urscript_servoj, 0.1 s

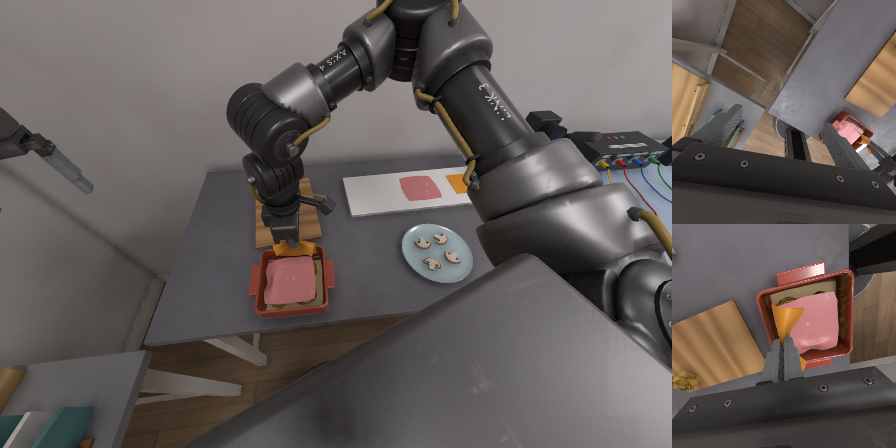R joints 113 10 -109 118 -67 13 128, 426 -72 137, 0 0 -100, -94 35 0, 4. L joints 137 24 -131 88 -74 42 145, 552 278 322, 0 0 -100, 0 -100 0, 110. Torso joints 762. Base. Head -26 52. Camera 118 -32 571, 56 -27 -78, -44 -90 0
servoj([1.9683, 0.1735, -1.9027, 2.0631, -1.1607, 0.2223, 2.2306]) # right
rq_move(246) # right
servoj([2.3916, 0.4179, -2.2794, 1.5437, -1.2969, 0.7397, 2.5293]) # left
rq_move(0) # left
set_torso([0.762])
set_base([0.000, 0.000, 0.0000])
set_head([-0.4557, 0.9005])

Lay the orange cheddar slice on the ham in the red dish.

servoj([1.9637, 0.1349, -1.8881, 2.0357, -1.1644, 0.2291, 2.2555]) # right
rq_move(255) # right
servoj([2.3919, 0.4166, -2.2780, 1.5445, -1.2971, 0.7400, 2.5316]) # left
set_base([0.000, 0.000, -0.0001])
